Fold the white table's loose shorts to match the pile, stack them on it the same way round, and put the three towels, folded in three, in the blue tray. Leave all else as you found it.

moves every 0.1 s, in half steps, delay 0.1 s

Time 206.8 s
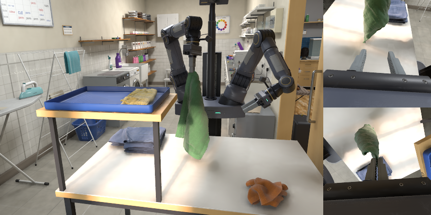C516 R537544566496599485440485421003e515497648 L600592559418555514517500599048e640507607

R498494502499532496500 L488494508499494504500
R498494502499532494500 L488496510
R498494502501532494500 L490496510500496502500
R498494502501532496500 L488494508500494502500e493492507
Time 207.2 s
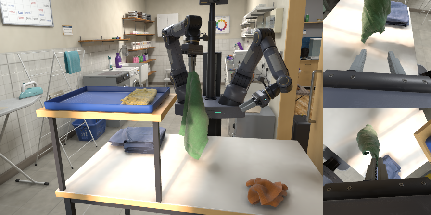C516 R537543565496599485423488438003e516497648 L598592560416553511514501599048e640505609

R498494502499532496500 L488494508500494502500
R498494502499534496500 L488496510500494502500
R498494502499534494500 L490496510500494502497
R500494502499532494500 L490494508500496502500
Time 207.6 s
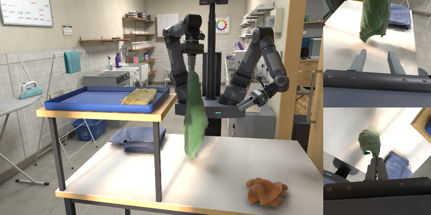C516 R537542565496599487410490459003e518497647 L595591561415552507509501600048e639503611

R498494502499532496500 L488496508500496502500
R498496502501532496500 L488496508499494504500
R498496502501532494500 L488494510499494504500
R498496500499532494500 L490494510500494502500
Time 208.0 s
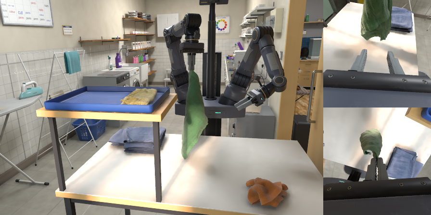C516 R536541565496599488402494481003e519497647 L593590563414550504505501600045e640502613

R496496501499532496500 L488494510502496502500
R496496501499534496500 L488496508502494502500
R498496502501532496500 L488496508500494502500
R500496502501532494500 L490494508500494502500
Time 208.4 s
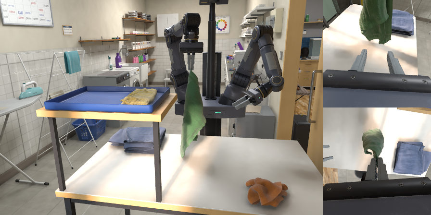C516 R536540564497599488400498505003e520497646 L591590564413549500501501600045e640501614

R498498502501532494500 L490494508500496502500
R498498502501532496500 L488496510500496502500
R498498502501532496500 L488496510500494502500
R498498502501532494500 L490496510500494502500
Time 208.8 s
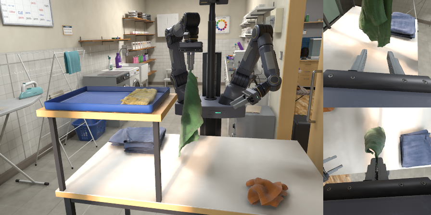C516 R536540564498599490404501528003e521497645 L588589565412547497497501600045e641500616

R497498504501534494500 L490494508499494504497
R497500504501532496500 L488496508
R500498502501532496500 L488496508500496502500
R500498502501532494500 L488494510500494502500
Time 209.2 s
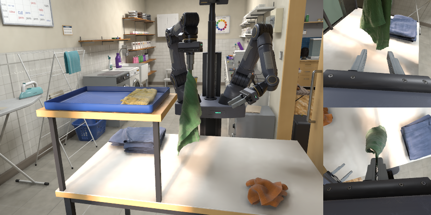C516 R535540564499600491414504551003e522497645 L586588567411546494493501600044e641499618

R500498502501534494500 L490494510500494502500
R498498502501534494500 L490494508500494502500
R498498502501532496500 L488496508502494502500
R498500502501532496500 L488496508502494502500
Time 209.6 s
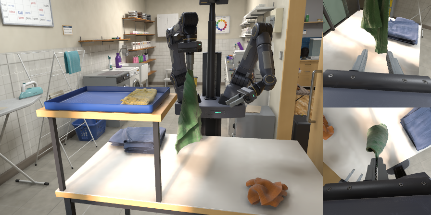C516 R535540564501600492429506570003e522498644 L584587568411544490489501599042e641497620

R500500502501532494500 L490496510499496504500
R498498502501532494500 L490494510499494504500
R498498502501532496500 L490496508500494502500
R498498502501532496500 L488496508500496502500
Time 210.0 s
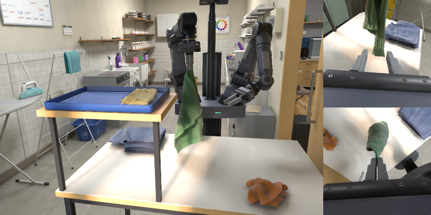C516 R535540563503600493448508585003e523498644 L582587570410542486484500599042e642497621

R500500502501530496500 L490496508500496502497
R500500502501524496500 L493496507500496502497
R500498502501520496500 L493496507500496502500
R498498502500514498500 L495496505
